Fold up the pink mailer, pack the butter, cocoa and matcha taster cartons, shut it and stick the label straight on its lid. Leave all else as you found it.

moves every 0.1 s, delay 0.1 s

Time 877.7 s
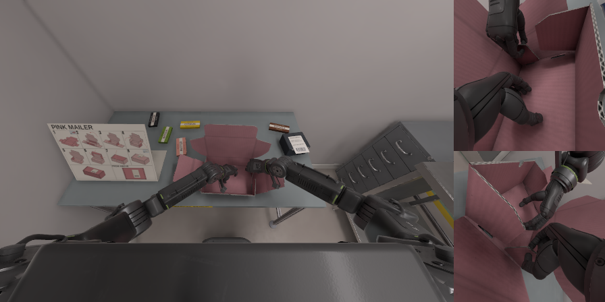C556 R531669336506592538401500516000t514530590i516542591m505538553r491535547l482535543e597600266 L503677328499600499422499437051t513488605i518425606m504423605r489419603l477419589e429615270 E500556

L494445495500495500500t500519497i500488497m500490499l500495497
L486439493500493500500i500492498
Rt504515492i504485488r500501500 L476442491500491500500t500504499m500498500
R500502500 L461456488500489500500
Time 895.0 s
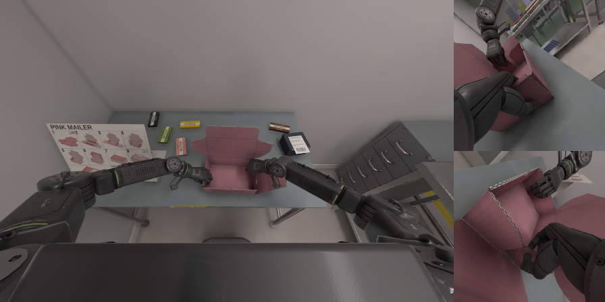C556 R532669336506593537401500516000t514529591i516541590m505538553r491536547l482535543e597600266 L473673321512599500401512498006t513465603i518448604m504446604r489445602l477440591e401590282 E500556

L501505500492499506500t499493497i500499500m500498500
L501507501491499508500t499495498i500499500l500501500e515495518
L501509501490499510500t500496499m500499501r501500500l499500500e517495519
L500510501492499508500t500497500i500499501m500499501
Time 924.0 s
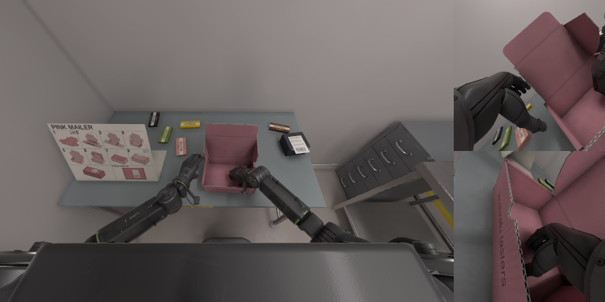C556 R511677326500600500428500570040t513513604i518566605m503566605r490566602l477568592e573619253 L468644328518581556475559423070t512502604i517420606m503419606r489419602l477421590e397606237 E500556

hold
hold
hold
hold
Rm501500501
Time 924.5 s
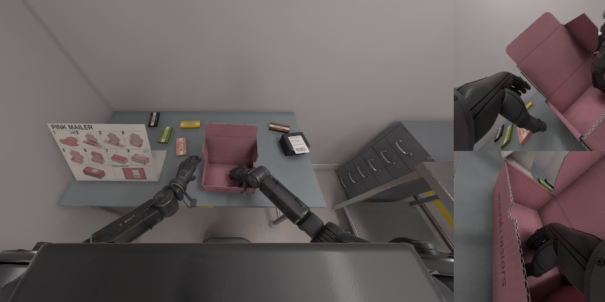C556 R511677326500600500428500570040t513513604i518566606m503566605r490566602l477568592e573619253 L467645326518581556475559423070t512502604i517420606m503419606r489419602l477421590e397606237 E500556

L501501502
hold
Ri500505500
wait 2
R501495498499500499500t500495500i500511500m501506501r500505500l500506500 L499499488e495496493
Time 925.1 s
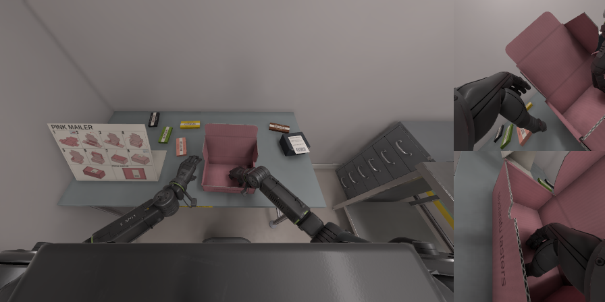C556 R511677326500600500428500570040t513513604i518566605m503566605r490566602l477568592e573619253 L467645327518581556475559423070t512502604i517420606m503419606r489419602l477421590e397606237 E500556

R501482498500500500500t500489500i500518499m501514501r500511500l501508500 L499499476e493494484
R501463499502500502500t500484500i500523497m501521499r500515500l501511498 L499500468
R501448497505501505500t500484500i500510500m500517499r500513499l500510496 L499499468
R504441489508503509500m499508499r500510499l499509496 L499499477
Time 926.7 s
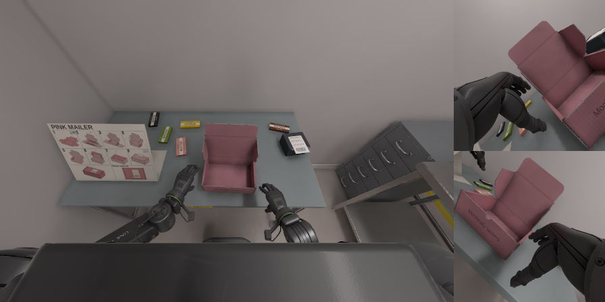C556 R539652294485593534488464593081t512492604i518585606m503587605r490587602l476586587e572605190 L466645316518581556475559423070t512502604i517420606m503419606r489419602l477421590e395604229 E500556

R510502493
hold
hold
R501500500
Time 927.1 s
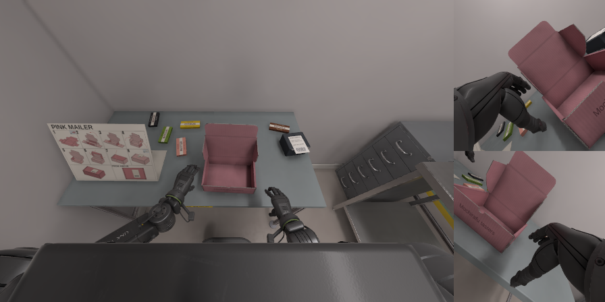C556 R542653292487593536495463593081t512492604i518585606m503587605r490587602l476586587e567602185 L466645316518581556475559423070t512502604i517420606m503419606r489419602l477421590e395604229 E500556

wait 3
L500499500500499500500
L499498502498497500500e506504495
L497495503496494501500e513509488
L493494503493491502500e521513479
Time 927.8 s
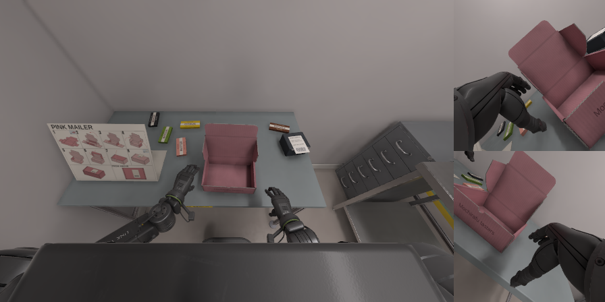C556 R542653292487593536495463593081t512492604i518585606m503587605r490587602l476586587e567602185 L466644316518581556475559423070t512502604i517420606m503419606r489419602l477421590e395604228 E500556

L489494500490490503500e529515470
L484495495487490504500e536515463
L480496488485493503500e542513457
L477497482484496503500e546509454
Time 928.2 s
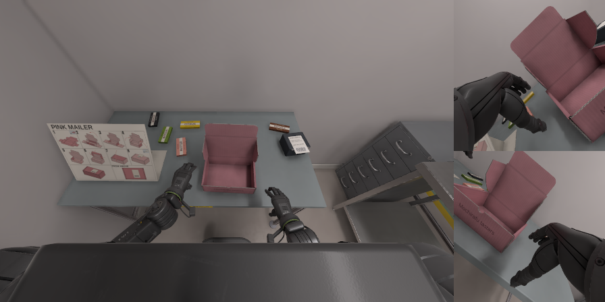C556 R542653292487593536495463593081t512492604i518585606m503587605r490587602l476586587e567602185 L462643316509588547483548414070t512502604i517420606m503419606r489419602l477421590e406609216 E500556

L476497476485499503500e547504453
L477496473487502502500e546500456
L479496472490503502500e542496461
L483495475494504502500e536495468
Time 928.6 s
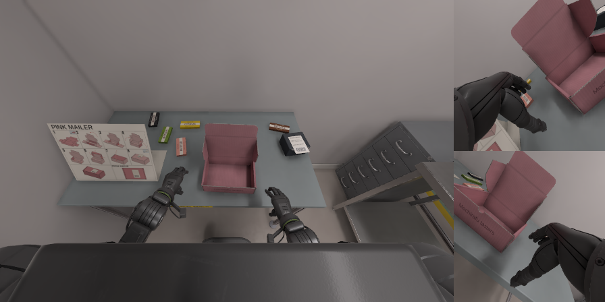C556 R542653292487593536495463593081t512492604i518585606m503587605r490587602l476586587e567602185 L454642309506594533484533407070t512502604i517420606m503419606r489419602l477421590e417610205 E500556

L488496481497504502500e527495477
L493497489498503501500e517497486
L496499495e508498494
Le503499498
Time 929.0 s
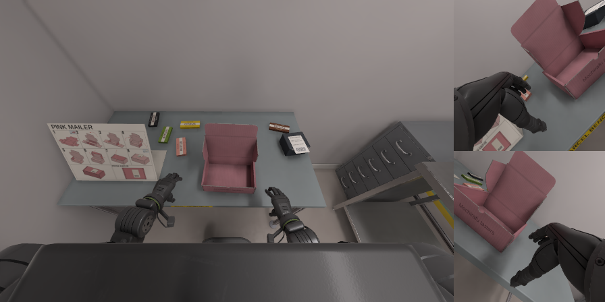C556 R542653292487593536495463593081t512492604i518585606m503587605r490587602l476586587e566602185 L450640301506596527479528406070t512502604i517420606m503419606r489419602l477421590e427608196 E500556

hold
hold
hold
B502504501
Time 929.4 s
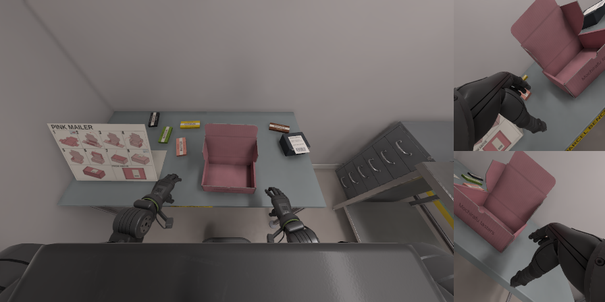C556 R542653292487593536495463593081t512492604i518585606m503587605r490587602l476586587e566602185 L449640301506596527478528406070t512502604i517420606m503419606r489419602l477421590e427608195 E500556

B504512503
B508522506
B511532509
R495500502499500499500 B514540511
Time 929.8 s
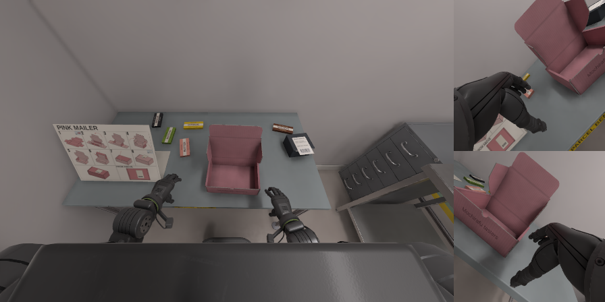C556 R541653292487592536495463593081t512492604i518585606m503587605r490587602l476586587e566602185 L448640301506596527478528406070t512502604i517420606m503419606r489419602l477421590e427608196 E500556

B516547513
B519554514
B520559515
B521562517
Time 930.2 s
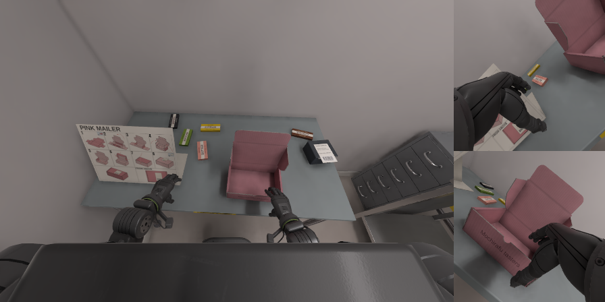C556 R542653292488593535495464593081t512492604i518585606m503587605r490587602l476586587e569602184 L449640301506596527478528406070t512502604i517420606m503419606r489419602l477421590e430608195 E500556

B522564518
B522565518
B522564517
B521562516
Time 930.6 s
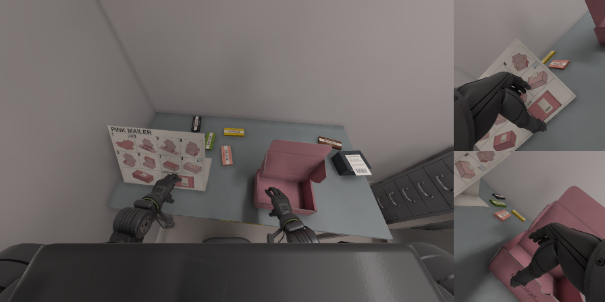C556 R542653292488593535494464593081t512492604i518585606m503587605r490587602l476586587e567602185 L449640301506596527479527406070t512502604i517420606m503419606r489419602l477421590e428608195 E500556

B520558515
B518552514
B516546513
B514539511
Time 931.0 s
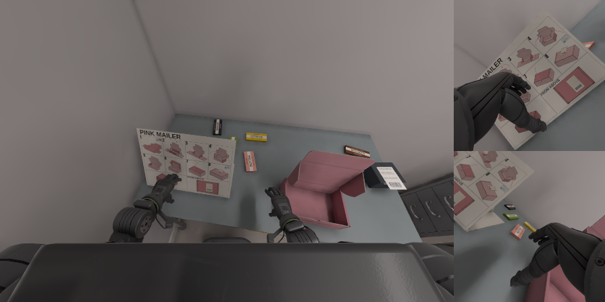C556 R543653292488593535494464593081t512492604i518585606m503587605r490587602l476586587e570602183 L450641301507596527479527406070t512502604i517420606m503419606r489419602l477421590e431608194 E500556

B511530508
B507520505
B504511503
hold
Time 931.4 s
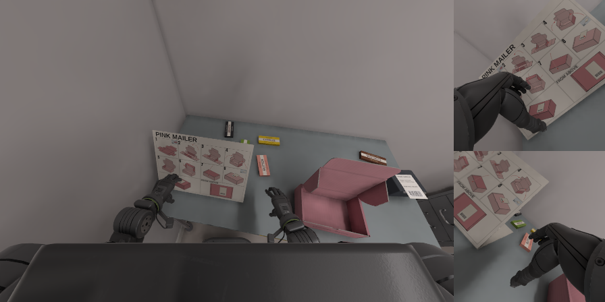C556 R543653292488593535494464593081t512492604i518585606m503587605r490587602l476586587e568602185 L450641301507596527478527406070t512502604i517420606m503419606r489419602l477421590e429608195 E500556

hold
hold
hold
hold
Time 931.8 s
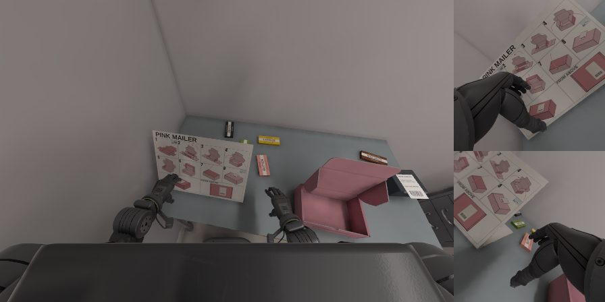C556 R542653292488593535494464593081t512492604i518585606m503587605r490587602l476586587e566602185 L449640301506596527478528406070t512502604i517420606m503419606r489419602l477421590e427608196 E500556

R497500513496496499500
R497500527492491497500
R495500546487485494500
R493500560484480492500
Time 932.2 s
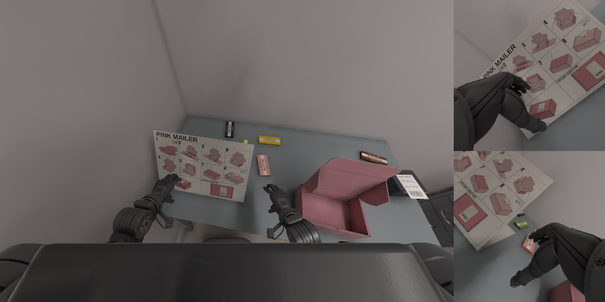C556 R542653297487595530489469594081t512492604i518585606m503587605r490587602l476586587e571605190 L449640301506596527479528406070t512502604i517420606m503419606r489419602l477421590e428608196 E500556

R491500569483476490500
R491500571483473488500
R492499570484471487500
R493499566487469487500e509493608
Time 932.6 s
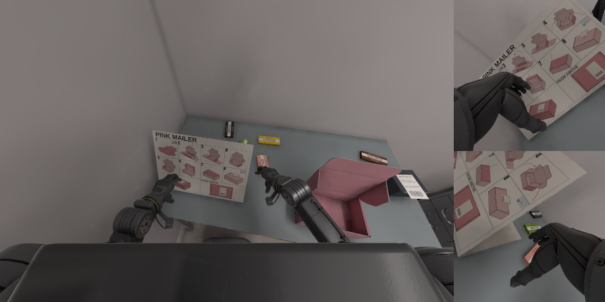C556 R538654318493599508461490591081t512492604i518585606m503587605r490587602l476586587e586614223 L449640301506596527478527406070t512502604i517420606m503419606r489419602l477421590e427608195 E500556

R494499561490468488500
R495500556493467490500
R497501548496466492500
R499502540498465495500
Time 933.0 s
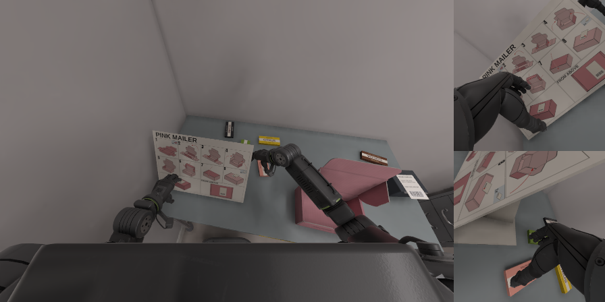C556 R537655337507600496430508571081t512492604i518585606m503587605r490587602l476586587e588611256 L449641301506596527479527406070t512502604i517420606m503419606r489419602l477421590e427608195 E500556

R502504529500465499500
R506506520502465503500
R511511513502466506500
R516516509502466507500
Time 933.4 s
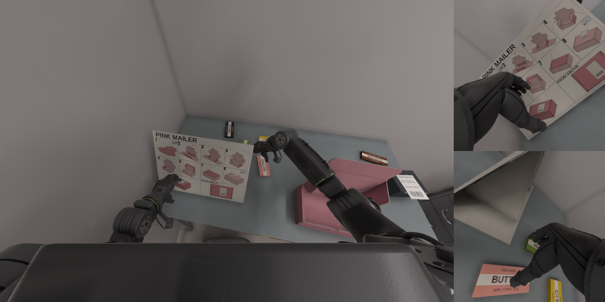C556 R539658348509600500406508533081t512492604i518585606m503587605r490587602l476586587e585604274 L449641301506596527479527406070t512502604i517420606m503419606r489419602l477421590e427608194 E500556

R520523508501470507500
R523528506501475506500
R522529504501483504500
R520527501501490502500
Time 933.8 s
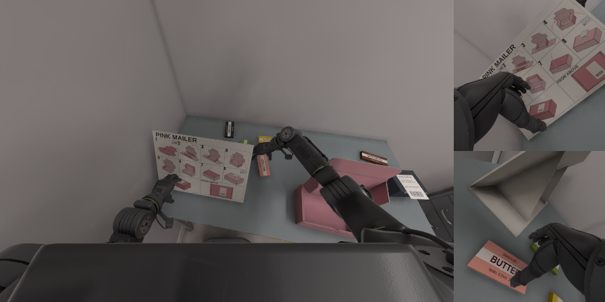C556 R545665350501600501400501505081t512492604i518585606m503587605r490587602l476586587e581602280 L449640301506596527478527406070t512502604i517420606m503419606r489419602l477421590e427608195 E500556

R513518499
hold
hold
R501500499
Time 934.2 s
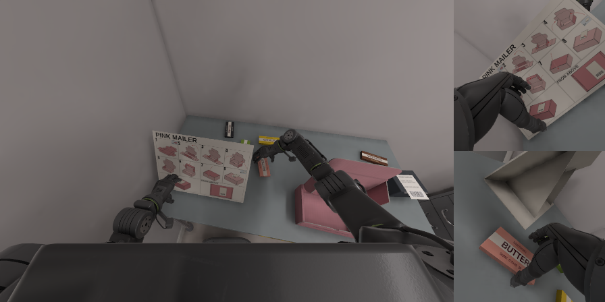C556 R549671350500600502400500499081t512492604i518585606m503587605r490587602l476586587e577601284 L449640301506596527478527406070t512502604i517420606m503419606r489419602l477421590e427608195 E500556

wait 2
R500506499t500508501i500497500m500494500r500495500l500496502
R500512499t500514501i500491500m500489500r500490500l500491504
R499515500t500513500i500492499m500488500r500489500l500491504
R499514500t500511500i500494499m500488500r500489500l500492503
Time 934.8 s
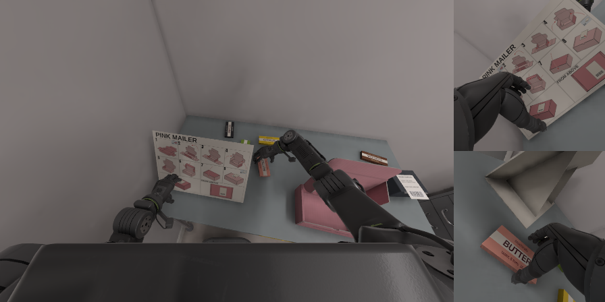C556 R549674350500600502400500499064t513502605i518578607m503579605r490580602l476580590e575600286 L449640301506596527478527406070t512502604i517420606m503419606r489419602l477421590e427608195 E500556

R499510500t500505500i500493499m500489500r500489500l501491501
R500507499t500506500i500490500m500495500r500496500
Rt500512499i500498500m500500499r500500499l500498500
Rt501522497i500497500m500499499r500499500
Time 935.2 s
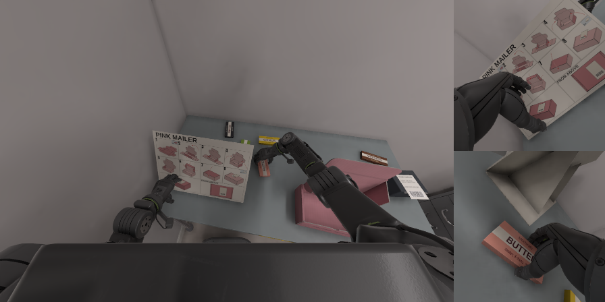C556 R549677351500600502400500499052t513506605i518570605m503571605r490571602l477570592e572600288 L449641301506596527479527406070t512502604i517420606m503419606r489419602l477421590e428608195 E500556

Rt502528495i500493500m500496499r500498500
Rt502525496i499490500m500494500
Ri499488500m500492500l500499500
hold
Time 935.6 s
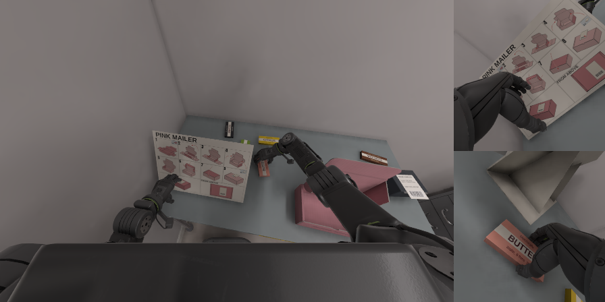C556 R549677351500600503400500499049t513511605i517572606m503573605r489573602l477570592e572600288 L449641301506596527478527406070t512502604i517420606m503419606r489419602l477421590e427608195 E500556

Ri500488499
hold
R499497499
R499492499
R498481498
R496470497
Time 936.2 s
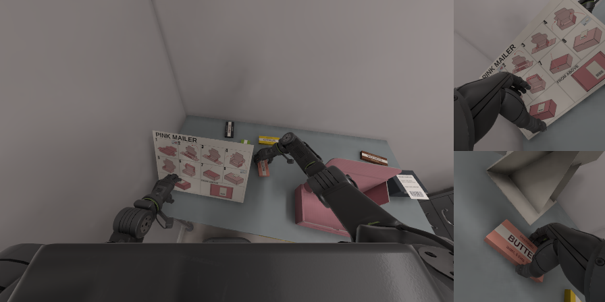C556 R549676350500600502400500499049t513511605i518572605m503573605r489573602l477570592e574600286 L449641301506596527478527406070t512502604i517420606m503419606r489419602l477421590e427608194 E500556

R486460491501504500500e531505478
R477456481501508499500e538504471
R473460465502515499500t500523495e544506458
R475467450502521500500
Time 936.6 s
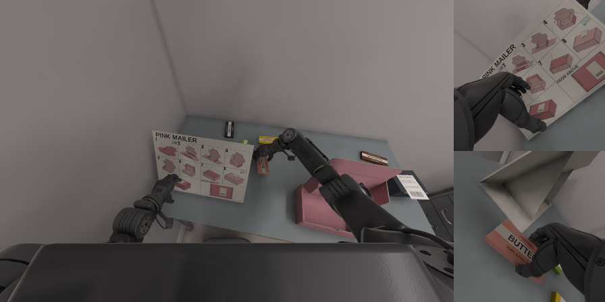C556 R546665349502600503400501503049t513511605i518572605m503573605r489573602l477570592e582602280 L449640301506596527478527406070t512502604i517420606m503419606r489419602l477421590e427608194 E500556

R483476439503526500500
R491482433503529501500
R500488431504531502500
R507493432505532503500
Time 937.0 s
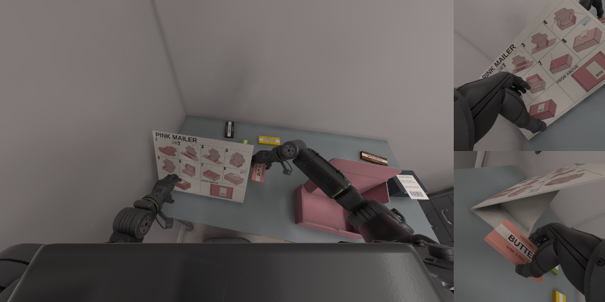C556 R539657332505600506404503529049t513511604i518573605m503573605r489573602l477570592e597603261 L449641301506596527478527406070t512502604i517420606m503419606r489419602l477421590e427608195 E500556

R515496435505533504500e523493418
R521498439506533505500t499523495r501496500e511494411
R528499443507533505500e501491405
R535500447508533505500e490486403
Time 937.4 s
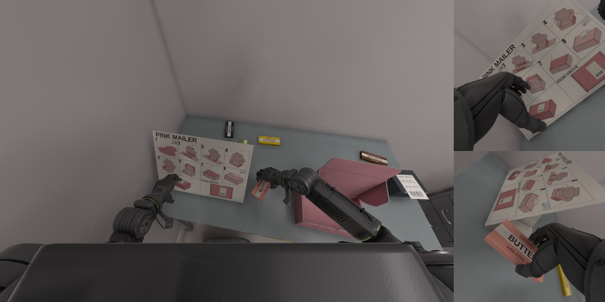C556 R543655310504599510422497563049t513511604i518573605m503573605r489573602l477570592e605602234 L449641301506596527478527406070t512502604i517420606m503419606r489419602l477421590e427608195 E500556

R542500451509533504500e480481403
R548500455509532504500e469478407
R554499459508532503500e461476415
R558498463507532502500e457476427
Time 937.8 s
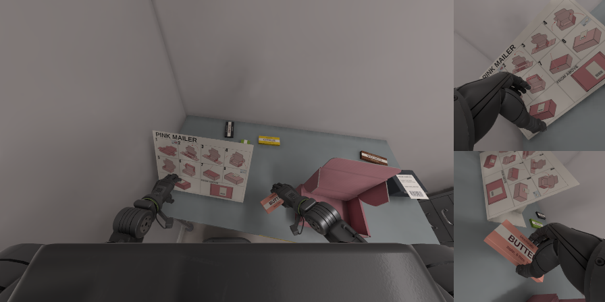C556 R557654293502598520455483588049t512511604i518573605m503573605r490573602l477570592e597594197 L449640301506596527478527406070t512502604i517420606m503419606r489419602l477421590e427608195 E500556

R562495469505531501500
R564491475503530501500
R565486482499528502500
R566484489496527503500
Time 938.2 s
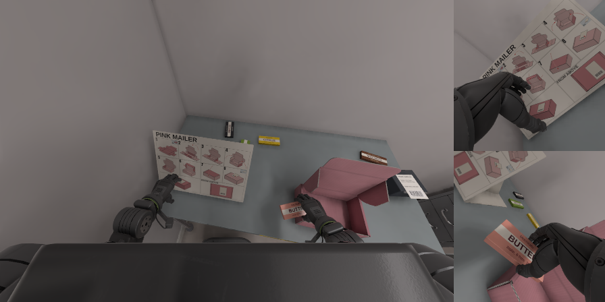C556 R577652283507597524488477597049t512511604i518573605m503573605r490573602l477570592e587587181 L449640301506596527478528406070t512502604i517420606m503419606r489419602l477421590e427608196 E500556

R567487497491524504500
R566492504489521505500
R560502510487517505500
R551512514488512504500
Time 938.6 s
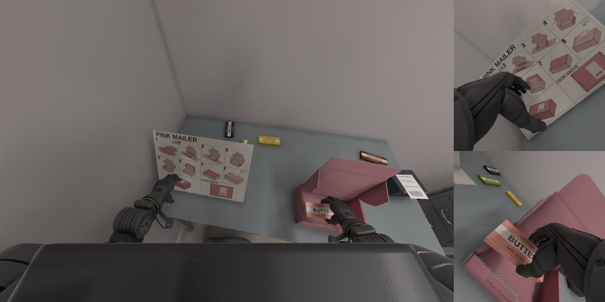C556 R596648281506599515512485598049t512511604i518573605m503573605r490573602l477570592e591584182 L449640301506596527478528406070t512502604i517420606m503419606r489419602l477421590e427608196 E500556

R538519514489508503500
R526520512492504502500
R515515507495502501500m501492498r500496500
hold
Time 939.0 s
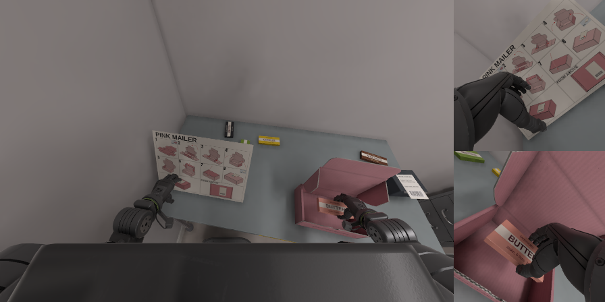C556 R610653285502600501523498597049t512511604i518573605m503573605r490573602l477570592e600585191 L449640301506596527478527406070t512502604i517420606m503419606r489419602l477421590e427608195 E500556

hold
hold
hold
hold
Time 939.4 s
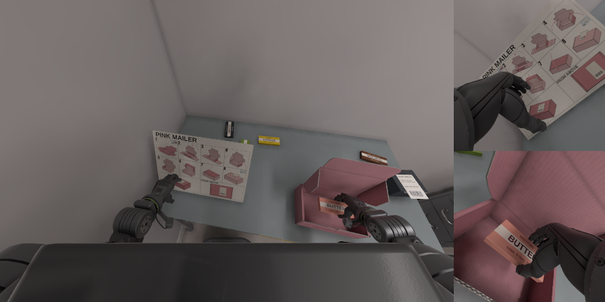C556 R612655285502600499523500597049t512511604i518572605m503573605r490573602l477570592e602585193 L449640301506596527478527406070t512502604i517420606m503419606r489419602l477421590e427608195 E500556

hold
hold
R498499501
hold
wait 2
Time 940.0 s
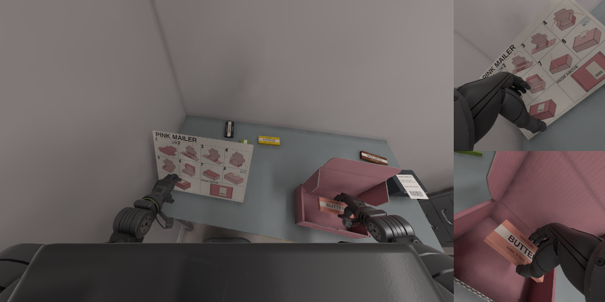C556 R612655286502600500523500597049t512511604i518572605m503573605r490573602l477570592e602585193 L449640301506596527478527406070t512502604i517420606m503419606r489419602l477421590e427608195 E500556

hold
R499508500
R499517500
R500529500
R500538500
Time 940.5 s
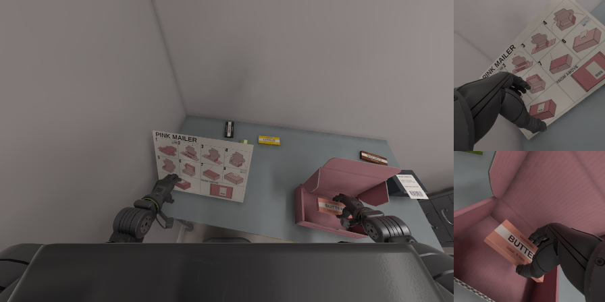C556 R612660286502600500524500597049t512511604i518572605m503573605r490573602l477570592e601588195 L449640301506596527478527406070t512502604i517420606m503419606r489419602l477421590e427608195 E500556

R500543500
R499542500
R499533500
R499521500
